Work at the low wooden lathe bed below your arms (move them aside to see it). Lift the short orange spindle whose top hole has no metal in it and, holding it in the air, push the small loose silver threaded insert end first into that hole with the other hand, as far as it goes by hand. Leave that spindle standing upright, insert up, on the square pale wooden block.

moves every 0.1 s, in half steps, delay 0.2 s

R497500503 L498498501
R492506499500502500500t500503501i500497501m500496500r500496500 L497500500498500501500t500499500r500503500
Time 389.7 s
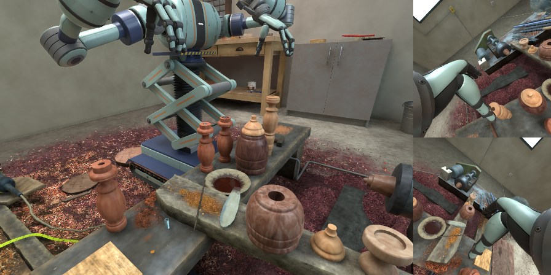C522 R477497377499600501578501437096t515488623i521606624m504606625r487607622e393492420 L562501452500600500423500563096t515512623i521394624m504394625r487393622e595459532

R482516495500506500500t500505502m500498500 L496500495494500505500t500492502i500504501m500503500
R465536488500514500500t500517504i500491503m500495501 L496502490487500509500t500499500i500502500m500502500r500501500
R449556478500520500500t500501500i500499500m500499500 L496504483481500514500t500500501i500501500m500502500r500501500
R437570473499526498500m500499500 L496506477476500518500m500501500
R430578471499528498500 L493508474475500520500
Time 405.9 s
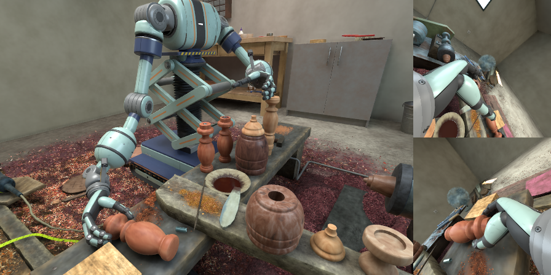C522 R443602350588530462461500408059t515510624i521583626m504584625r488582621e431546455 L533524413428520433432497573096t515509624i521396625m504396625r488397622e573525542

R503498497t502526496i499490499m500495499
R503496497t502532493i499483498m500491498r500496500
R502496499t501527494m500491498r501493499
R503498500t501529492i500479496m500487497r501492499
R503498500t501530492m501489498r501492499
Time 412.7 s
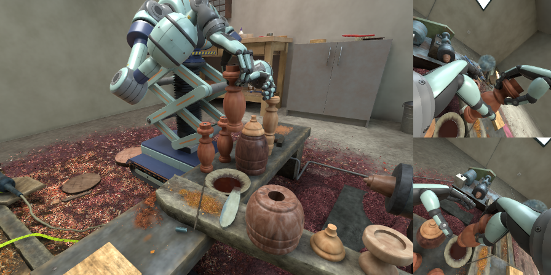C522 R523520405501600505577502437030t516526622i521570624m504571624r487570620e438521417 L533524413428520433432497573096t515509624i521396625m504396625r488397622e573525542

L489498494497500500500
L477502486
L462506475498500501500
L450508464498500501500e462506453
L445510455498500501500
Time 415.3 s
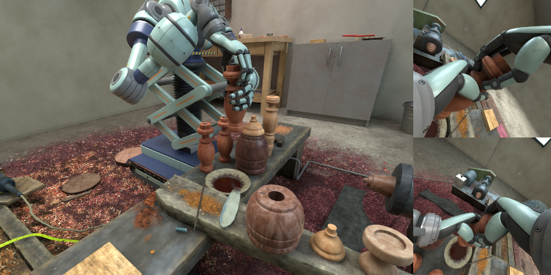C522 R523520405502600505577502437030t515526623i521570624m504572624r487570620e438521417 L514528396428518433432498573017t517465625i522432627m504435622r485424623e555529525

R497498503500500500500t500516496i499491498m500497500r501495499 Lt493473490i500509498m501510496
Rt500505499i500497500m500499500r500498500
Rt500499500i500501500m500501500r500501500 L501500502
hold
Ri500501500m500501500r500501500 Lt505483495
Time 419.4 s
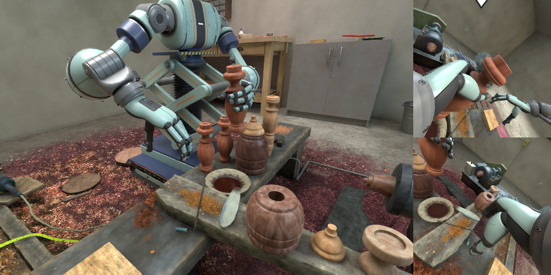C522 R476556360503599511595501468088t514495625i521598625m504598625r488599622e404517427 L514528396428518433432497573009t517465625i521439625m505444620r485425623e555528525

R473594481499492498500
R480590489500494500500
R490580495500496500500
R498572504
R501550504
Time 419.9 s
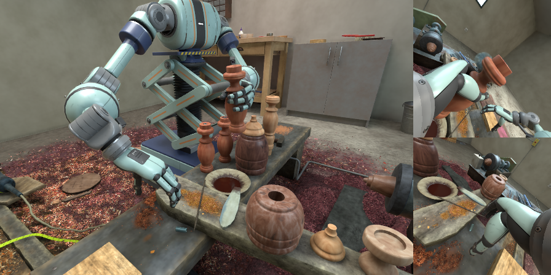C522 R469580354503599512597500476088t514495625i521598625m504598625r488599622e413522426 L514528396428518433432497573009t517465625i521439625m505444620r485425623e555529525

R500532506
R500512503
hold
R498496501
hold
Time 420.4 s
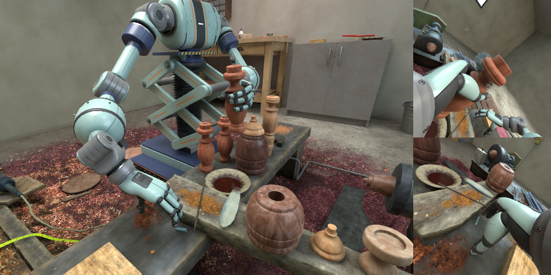C522 R468596354503599512597500477088t515495625i521598625m504598625r488599622e419525425 L514528396428518433432497573009t517465625i521439625m505444620r485425623e555529525

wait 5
R500502503
R501508504
R502518509
R504524510
R505524509
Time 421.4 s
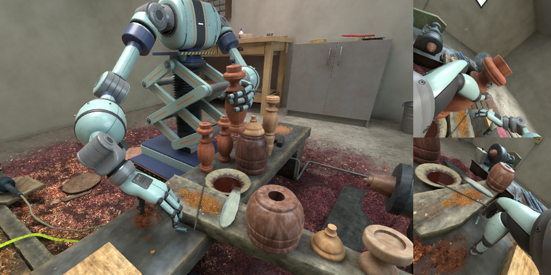C522 R469596354503599512597500477088t515495624i521598625m504598625r488599622e420525425 L514528396428518433432497573009t517465625i521439625m505444620r485425623e555528525

R504522507
R502518506
R501514504
R500510503
R498510504
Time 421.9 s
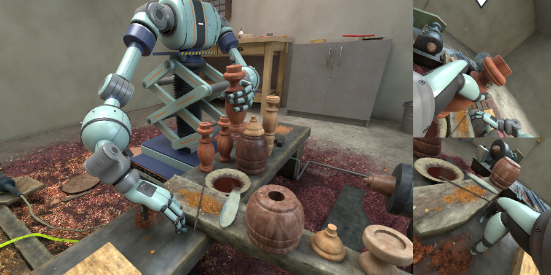C522 R470603356503599512597500477088t515495625i521598625m504598625r488599622e423527426 L514528396428518433432497573009t517465625i521439625m505444620r485425623e555529525

R501508504
R501504504
R498502504
hold
hold
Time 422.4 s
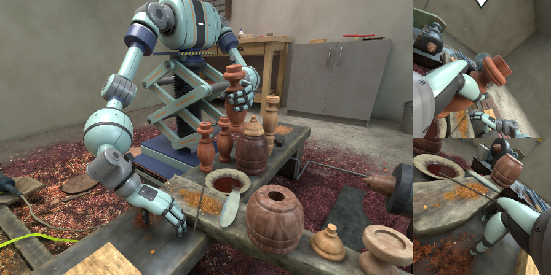C522 R470606356503599512597500477088t515495625i522599625m504599625r488599622e426527425 L514528396428518433432497573009t517465625i521439625m505444620r485425623e555528525

R495500504498500501500
R488500505494500502500
R481500506491500502500i498498501m501499500
R478500506490500504500
R477500507488500505500
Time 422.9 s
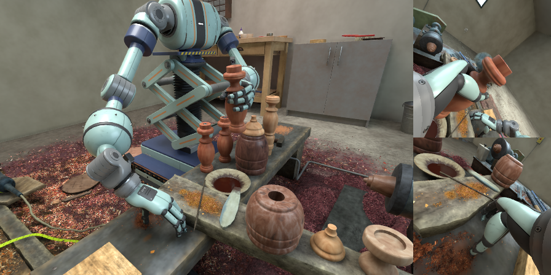C522 R469606356503599510597499478089t515495625i522600625m504599625r488599622e424527426 L514528396428518433432497573009t517465625i521439625m505444620r485425623e555529525

R475500508488500505500i499496501
R474500507490500504500i499495501
R471498504491498502500
R469500501494498502500i499495501
R469500498494498502500i499495500m501501500
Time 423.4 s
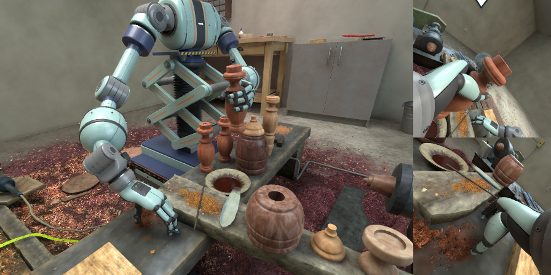C522 R463606357501600500598499478089t514495624i521600625m504598625r488599622e416529432 L514528396428518433432497573009t517465625i521439625m505444620r485425623e555528525

R467500499494498502500
R469502501493498504500
R467502499493498504500
R467502499494498502500
R466502500494498502500i500495501m499500500
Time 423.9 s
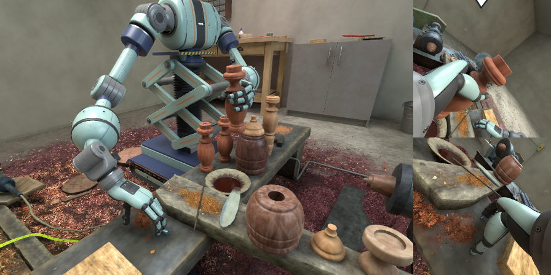C522 R456606356499600494598499480088t514495624i521599625m504598625r488599622e412528434 L514528396428518433432497573009t517465625i521439625m505444620r485425623e555528525

R469502501494496502500
R479500500
R489494499497500503500i501502500
R493488501i501504500
R497480503
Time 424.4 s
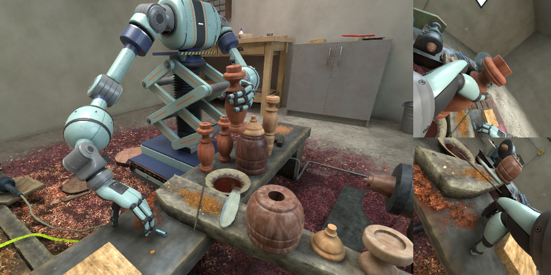C522 R448606355499599489599499483086t514495624i520594626m504598625r488599622e409528435 L514528396428518433432497573009t517465625i521439625m505444620r485425623e555529525

R498466501
R500458503
R500460503
R498470501
R498484501
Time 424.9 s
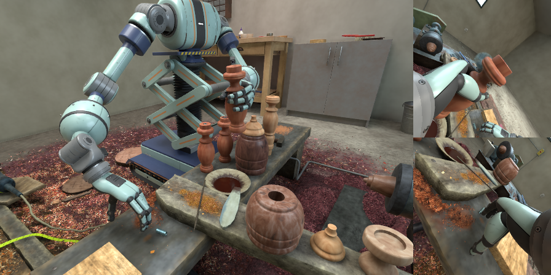C522 R448600355497599488598500483088t514495624i521598626m504598625r488599622e404526437 L514528396428518433432497573009t517465625i521439625m505444620r485425623e555528525

hold
hold
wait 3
R501500502
hold
hold
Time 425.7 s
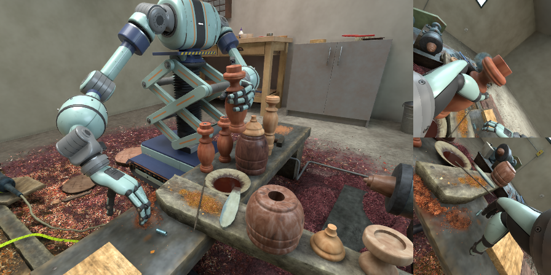C522 R448596355498599488598500483088t514495624i521598626m504598625r488599622e403525437 L514528396428518433432497573009t517465625i521439625m505444620r485425623e555528525

hold
Rm500499500
Rt500498500i498502500m500486498r500492500
Rt500496499i496505499m501459483r500465493
Rt501494499i495506499m501453464r501446470
Rt501495499m502464455r502454453
Ri498502499m501485468r502478455
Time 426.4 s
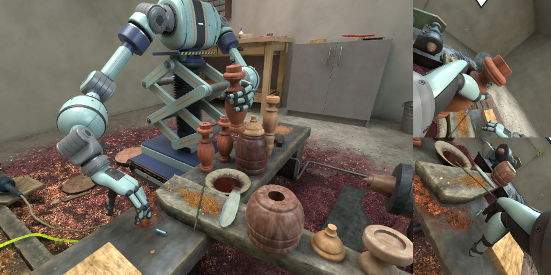C522 R448597355498599488598500483078t514492624i518602625m505568616r488574618e403525437 L514528396428518433432497573009t517465625i521439625m505444620r485425623e555528525

hold
Rm500499495
Rr500500497
R500496500500502500500t500503501i500497501
R503496500498508501500t500506501i500493501
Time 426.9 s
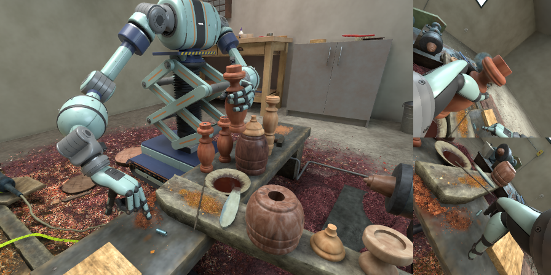C522 R448597355498599488598500483070t515488623i515603625m506543575r490540567e403525437 L514528396428518433432497573009t517465625i521439625m505444620r485425623e555528525

R506496500497516503500t500509501i500490500
R511494501497526505500t499510500i499490498
R514492498497532505500t499509499i499491493
R517492496495536507500t500509495i500491488
R516492497495538507500t500511488i501491485
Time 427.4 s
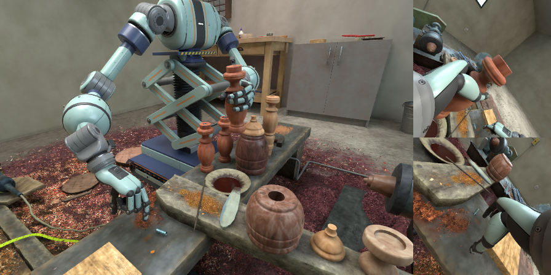C522 R450596355493599487595503468052t515499624i515590624m506543574r490540566e401525439 L514528396428518433432497573009t517465625i521439625m505444620r485425623e555528525

R517492496495538507500t501512484i501491489
R516494497497538508500t501509487i501491494
R516492494497538508500t501509493i501490498
R516492497495538507500t501509498i501495500
R516492497495538507500t501510499i501495500
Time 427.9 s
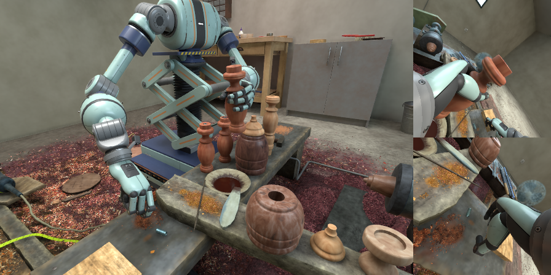C522 R454594353481597488578507438027t516516608i516574608m506543574r490540566e403529443 L514528396428518433432497573009t517465625i521439625m505444620r485425623e555528525

R514494495497538508500t500503500i500499500
R516494494497538508500t500502499i501493498m500500498r500501498
R516498497494538508500t500496500i500498500m501500500r500501500
R516502500494538508500t501500500i500498501
R516506500497538508500t501503500i500501501m500500501r500500501
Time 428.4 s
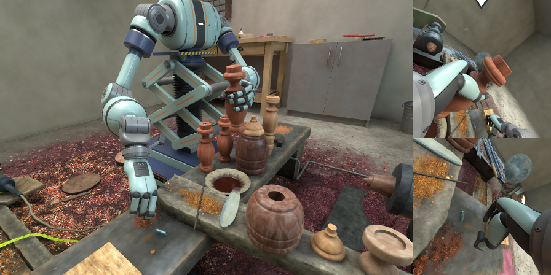C522 R458593352471595493551509414015t517525606i518566607m506543573r490541565e414537445 L514528396428518433432497573009t517465625i521439625m505444620r485425623e555529525

R516510500497536508500t500507498i501494497m500500499r500500499
R515514502497536508500t500501500i500500499m500501500r500499500
R515514502495538510500t500501500i500499500
R514512501495538510500i499503502m500500501
R514512501497536508500
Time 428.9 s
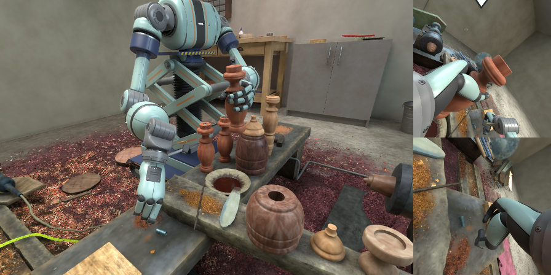C522 R463595351463593501518508402011t517528606i518564606m507544574r490540566e430542446 L514528396428518433432497573009t517465625i521439625m505444620r485425623e555529525

R514512501495536507500
R516512500495538507500
R517514501497536508500
R515512502497534508500
R511508504497528505500
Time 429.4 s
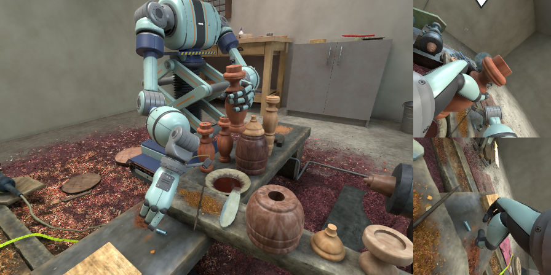C522 R467599351458590511482504402011t518528606i517566608m507543574r490540566e447542442 L514528396428518433432497573009t517465625i521439625m505444620r485425623e555529525

R507504502497520505500
R504502502498512504500
hold
hold
hold
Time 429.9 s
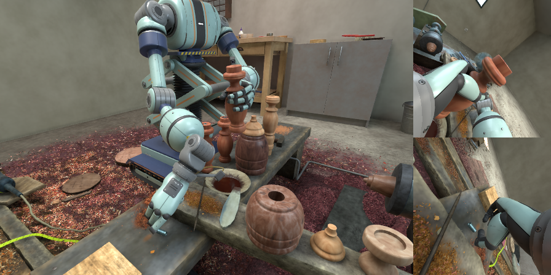C522 R469601351456588517463500407011t518528606i517566608m507543574r490540566e458538437 L514528396428518433432497573009t517465625i521439625m505444620r485425623e555529525

R497498500t499496501i499503500
R496502498t499493501i499507500
R492504497t499491502i499509500
R489506494t499493500
R489508494
R491508492499502498500
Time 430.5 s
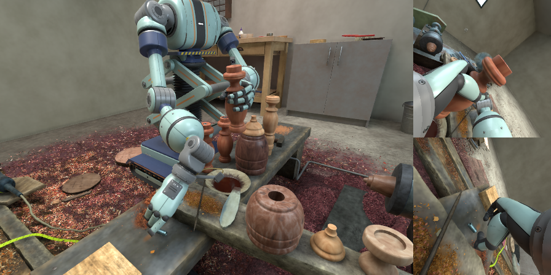C522 R468602351456588517463500407021t517522607i517572608m507543574r490540566e458538436 L514528396428518433432497573009t517465625i521439625m505444620r485425623e555529525

R492508497
R493510498
R496512501
R498514501
R500514503
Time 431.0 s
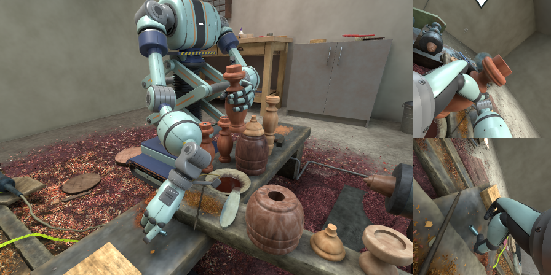C522 R466606349457588518462500407027t516518607i516576608m507543574r490540566e458536434 L514528396428518433432497573009t517465625i521439625m505444620r485425623e555529525

R498514504
R498510504
R498504504
R500500503
hold
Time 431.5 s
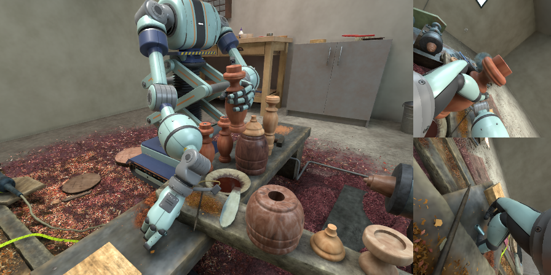C522 R466610349457588518462500407027t516518607i516576608m507543574r490540566e460535433 L514528396428518433432497573009t517465625i521439625m505444620r485425623e555529525

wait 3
Rt500502500i500498500
R501496504t501505500i501494500
R501498504t501509500i501491500
R501498504t501510500i501490500
Rt501508500i501495500
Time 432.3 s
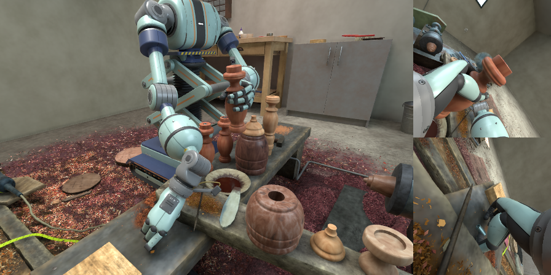C522 R466611348457588517462500407024t516520607i516573608m507543574r490540566e460534432 L514528396428518433432497573009t517465625i521439625m505444620r485425623e555529525

R498498504503498500500i501496500
Rt499495499i500498499
R498498504500500500500t500501498i501491497m500500498r500501498
Rt501509495i503486493m500500497r500500497
Rt502515494i503484492m500500497r500500497
